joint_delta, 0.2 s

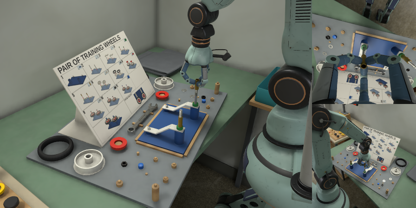R joints 16 -6 136 3 41 -90, 270 -82 169, 0 -1 -100, 31 95 -1, 9, tips 0 -13 132, 10 6 132, -11 6 132. Torso joints 240. Base. Camera 35 789 644, 35 -77 -53, -91 -42 0

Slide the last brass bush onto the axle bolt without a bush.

R499534517503448497491t500504498i494497496m506496495 B500500500
